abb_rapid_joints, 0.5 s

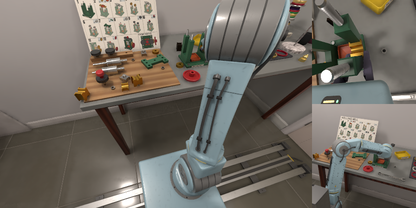R joints -1 15 -46 100 43 53 93, 545 -256 79, 71 -1 -71, -1 -100 0, 29. Torso joints 195. Base. Camera 14 166 376, 61 -16 -78, -25 -97 0
MoveAbsJ [-1.1,14.7,-45.7,100.3,43.2,53.2,92.6], vmax, fine, tool0;
g_MoveTo 28.7;
Set_torso [194.5];
Set_base [0.0,0.0,0.0];

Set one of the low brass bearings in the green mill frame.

MoveAbsJ [-0.3,15.3,-44.7,102.6,46.6,51.3,89.7], vmax, fine, tool0;
g_MoveTo 1.0;
